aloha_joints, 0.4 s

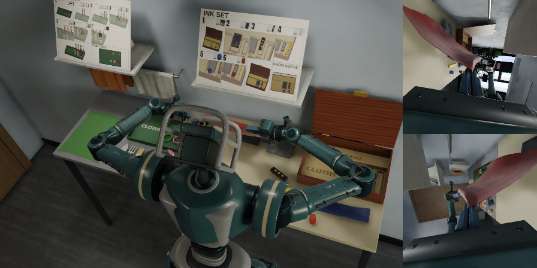R joints 79 49 -90 112 138 -20 18, 449 5 257, 15 95 -27, 15 -29 -95, 2. L joints 50 74 -55 100 153 -58 -5, 450 226 255, 16 -95 -27, -15 -29 94, 2. Torso joints 429. Base. Camera -568 -419 1512, 56 36 -75, 39 -91 -15
[0.864, 1.297, -0.963, 1.751, 2.665, -1.011, -0.084, 0.02, 1.375, 0.858, -1.566, 1.951, 2.401, -0.356, 0.321, 0.02, 0.429, 0.000, 0.000, 0.000]

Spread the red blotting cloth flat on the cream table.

[0.860, 1.422, -0.954, 1.896, 2.696, -0.983, 0.066, 0.00, 1.535, 0.912, -1.700, 2.095, 2.370, -0.288, 0.560, 0.00, 0.429, 0.000, 0.000, 0.000]
